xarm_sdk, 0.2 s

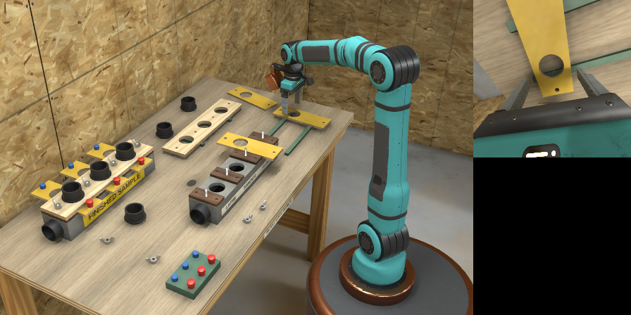R 536 -366 52, 0 1 -100, 14 99 1, 94. Base. Camera -120 1549 1157, 35 -75 -56, -91 -42 -1
arm.set_servo_cartesian([535.8, -365.9, 52.1, 179.3, -0.1, 172.1])
arm.set_gripper_position(723)
base.move(0.0, 0.0, 0.0)

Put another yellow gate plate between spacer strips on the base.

arm.set_servo_cartesian([535.6, -365.2, 48.7, 179.3, -0.1, 172.1])
base.move(0.0, -0.2, 0.0)
